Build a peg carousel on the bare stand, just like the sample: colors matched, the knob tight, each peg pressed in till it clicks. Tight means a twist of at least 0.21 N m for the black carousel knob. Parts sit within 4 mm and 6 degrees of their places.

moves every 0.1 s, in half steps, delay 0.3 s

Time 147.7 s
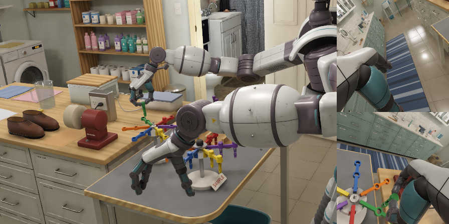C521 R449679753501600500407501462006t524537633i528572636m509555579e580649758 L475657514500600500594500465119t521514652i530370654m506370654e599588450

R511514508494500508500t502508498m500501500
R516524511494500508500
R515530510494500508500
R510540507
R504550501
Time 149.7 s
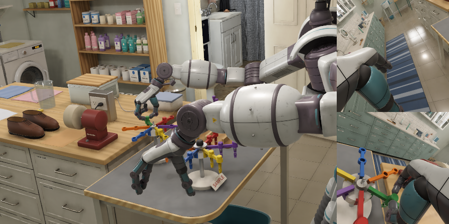C521 R452698755494600496408493462009t525536634i527574636m509556579e588659757 L476657514500600500594500465119t521514652i530370654m506370654e599588450

R500498500t500491501i499512500m500499506
R500490500t500490502i498514500m500500507
R500476500t499491503i497512500m500500507
R500456500t497492508i498510503m500500507
R500442500t497491512i498507507m500499506
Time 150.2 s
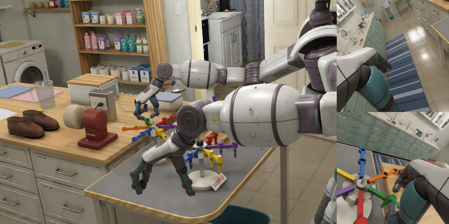C521 R452698755494600496408493462020t525528634i527582635m509555582e588659757 L476657514500600500594500465119t521514652i530370654m506370654e599588450

R500446500t497496509i498505508m500499505
R500460500t498499503i498504506
R500480500t499501499
R500492500t500501498
Rt502500498
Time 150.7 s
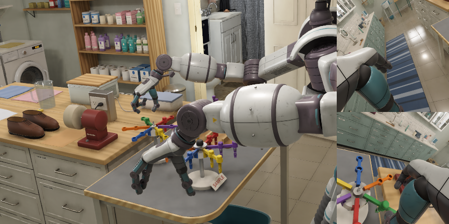C521 R452687755494600496408493462039t521517646i523597643m509555592e587656759 L476657514500600500594500465119t521514652i530370654m506370654e599588450

hold
hold
Rt501497502i501504503m500500505
Rt503488508i503514509m499502525
Rt496478509i504520509m498527550
Rt498475506i508523505m499567553
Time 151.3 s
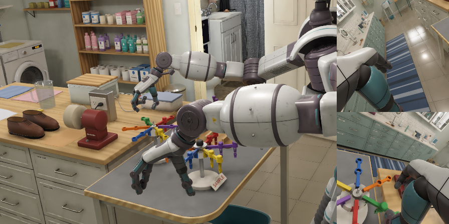C521 R452685755494600496408493462038t522518643i522599645m509554593e587655759 L476657514500600500594500465119t521514652i530370654m506370654e599588450

Rt497482501i507516500m501564534
Rt503491499i507508499m503547510
Rt501496499m502520500
hold
Rm500504500
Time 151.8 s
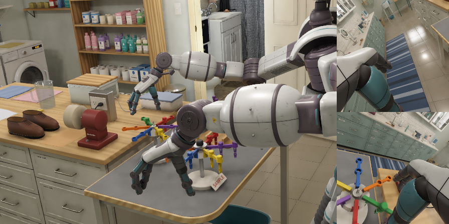C521 R452685755494600496408493462113t521489652i531628654m508617655e587655759 L476657514500600500594500465119t521514652i530370654m506370654e599588450

hold
hold
R517498504t500508502i500496501m500496500
R539498510t500512502i500493501m500492500
R574498520501500498500t500514501i500491500m500490500e571502537
R599498525502500497500t500511500i500494499m500489500e596500547
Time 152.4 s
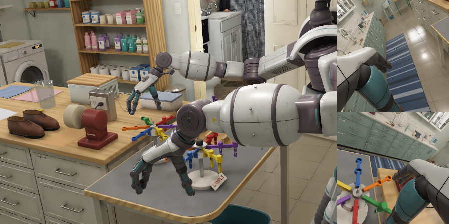C521 R452685755494600496408493462119t522486652i534629654m509630655e587655759 L476657514500600500594500465119t521514652i530370654m506370654e599588450

R618502531502502497500t499509500m500489500e613498547
R625506531501502496500t499509500i500495499m500489500e621496543
R626512532501500496500t500510500i500493500m500489500e624488540
R623526530501500496500t500510500i500490500m500489500
R613544527501500496500t500509500i500490500m500489500
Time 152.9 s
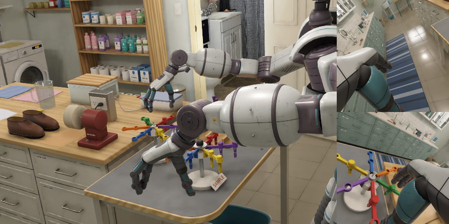C521 R474685760495600498407495463090t521505654i533616655m509614655e606656768 L476657514500600500594500465119t521514652i530370654m506370654e599588450

R604562526501500496500t500509500i500490500m500489500
R592582522t500508500i500490500m500489500
R578590520499500497500t500508500i500489500m500494500
R557588513499502497500t500507500i500489500m500495500
R538578509t500502500i500495500m500496500
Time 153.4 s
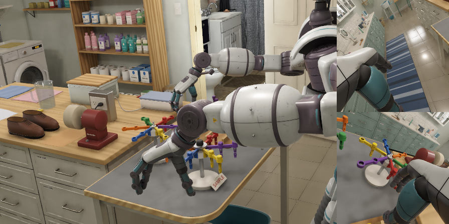C521 R503695767498600500407498463059t521519654i533601655m509597655e636652776 L476657514500600500594500465119t521514652i530370654m506370654e599588450

R519558504t500503500i500496500
R508538503t500503499i500497499m500498499
R499516502501500498500t500501500i500498500m500499500
Rt500501500
hold
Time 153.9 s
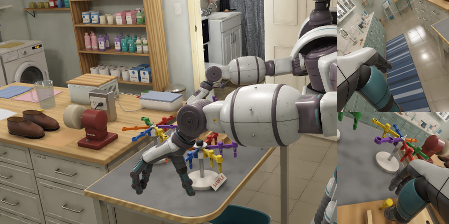C521 R514714770499600500407499464042t521526654i533590655m509589655e650654775 L476657514500600500594500465119t521514652i530370654m506370654e599588450

hold
R498512499t500502500i500497500m500498500
R498524499t500505500i500494500m500495500
R498528499t500505500i500494500m500495500
R499520502500498500500t500505500i500494500m500495500
Rt500505500i500494500m500495500
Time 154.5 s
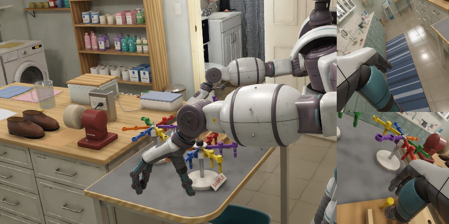C521 R514716770500600500407500464039t521528653i533588655m509588655e649655775 L476657514500600500594500465119t521514652i530370654m506370654e599588450

R500504500t500505500i500494500m500495500
Rt500505500i500493500m500495500
Rt500505500i500493500m500495500
Rt500505500i500493500m500495500
Rt500505500i500493500m500495500
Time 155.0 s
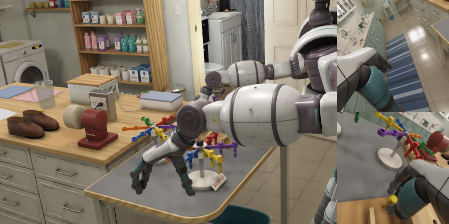C521 R514721770500600500407500463022t522536653i533578655m509580655e648657774 L476657514500600500594500465119t521514652i530370654m506370654e599588450

R500502500t500503499i500497499m500499499
Rt500508497i499496498m500497498
Rt501514495i499495497m500495497
R500498500t501515495i499494497m500494497
R500488500i499493497m500493497
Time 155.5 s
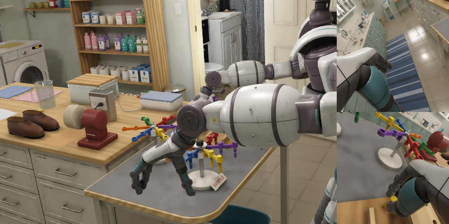C521 R514720770500600500407500463012t522540654i534570656m509574655e648657774 L476657514500600500594500465119t521514652i530370654m506370654e599588450

R498472499
R495450494
R490430483i498494498
R479414464e484476513
R467410446e469482510
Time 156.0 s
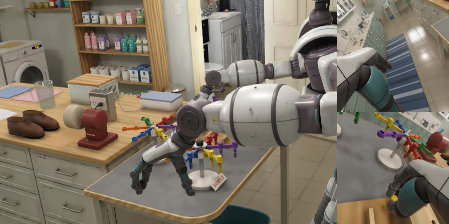C521 R514718770500600500407500463010t522542653i534569654m509575654e648656774 L476657514500600500594500465119t521514652i530370654m506370654e599588450

R456408430
R452408423
R451408420
R451408420
R451418417498498499500
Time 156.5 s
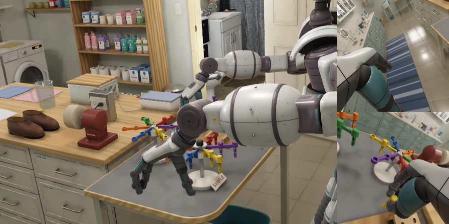C521 R508698760500600500407500463010t522542653i534570654m509575654e643652777 L476657514500600500594500465119t521514652i530370654m506370654e599588450

R447432412
R441456403
R437476395
R436492389500498500500
R433498390
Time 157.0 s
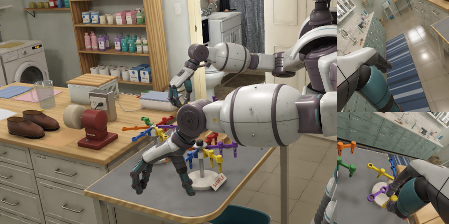C521 R495676738500600500407500462010t522542653i534570654m509575654e623653774 L476657514500600500594500465119t521514652i530370654m506370654e599588450

R436506392
R442512401
R458514424
R471512451
R486506478t502513497m499492497
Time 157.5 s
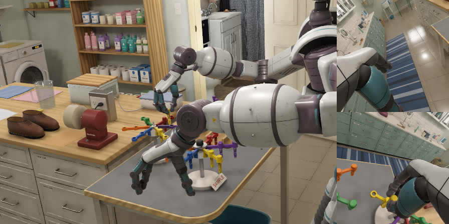C521 R478674711501600500408501462010t522542653i534570654m509575654e599659763 L476657514500600500594500465119t521514652i530370654m506370654e599588450

R496502492
hold
hold
R509506501502500504500
R516512501505500506500
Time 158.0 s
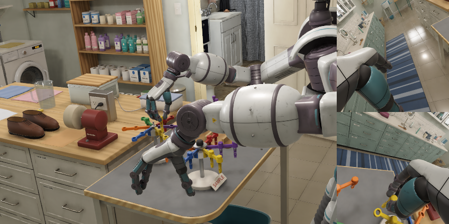C521 R472676699501600500408500462010t522542653i533570654m509575654e590662757 L476657514500600500594500465119t521514652i530370654m506370654e599588450

R520524502507500507500
R519530501505500506500
R513542502
R503548502502500501500
R499558502
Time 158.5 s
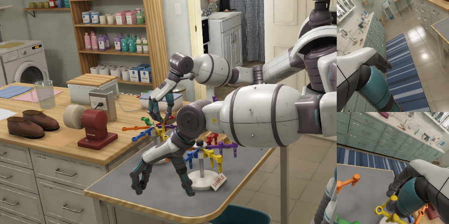C521 R474678700497600503408498462010t522542653i533570654m509574654e594663758 L476657514500600500594500465119t521514652i530370654m506370654e599588450

R499558502
R500546500
R500528500
R500512500
hold
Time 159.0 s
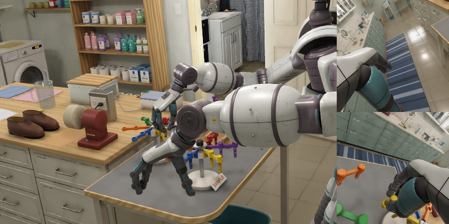C521 R475691700496600504408498461010t522542653i533570654m509574654e599668757 L476657514500600500594500465119t521514652i530370654m506370654e599588450

Rt500513496
hold
Rt500510497i499495499m500494498
R500502500t500503499i500498499m500498499
Rt500499500i500501500m500500499
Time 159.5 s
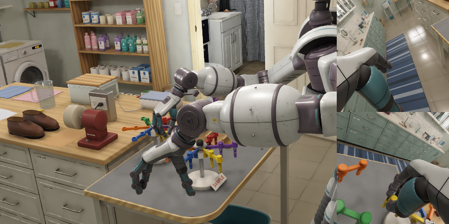C521 R475695700495600504408497462010t522542653i533570654m509574654e600670757 L476657514500600500594500465119t521514652i530370654m506370654e599588450

R500502500m500501500
Ri500501500m500501500
Rt500499500i500501500m500501500
Rt500497500i500503500m500503500
Rt500493500i500510500m500507500
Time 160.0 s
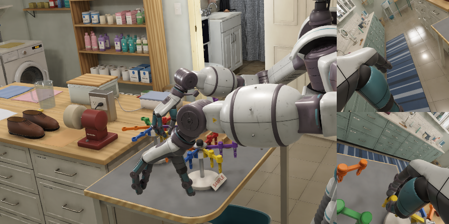C521 R475695700495600504408497462013t522540653i534571655m509576654e600670757 L476657514500600500594500465119t521514652i530370654m506370654e599588450

R500498500t500491500i500514500m500511500
R500486500t500490500i500513500m500511500
R502472501m500506500
R506452509m500501500
R513446524500498500500
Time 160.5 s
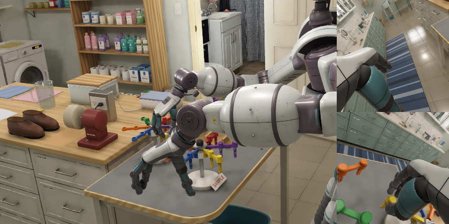C521 R475695700495600504408497462027t522534653i534580655m509583654e600670757 L476657514500600500594500465119t521514652i530370654m506370654e599588450

R530456555
R549478583498496499500
R564500608497496498500
R571510622497496498500e602460554
R575518627499496497500e608456551
